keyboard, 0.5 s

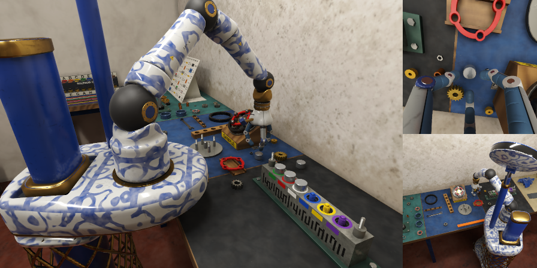R 216 440 857, 0 100 -1, -1 1 100, 44, tips 0 -30 147, 26 15 146, -26 15 146. Base. Camera 509, -2 41 91, 100 4 0

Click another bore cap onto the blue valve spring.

> d1 f13
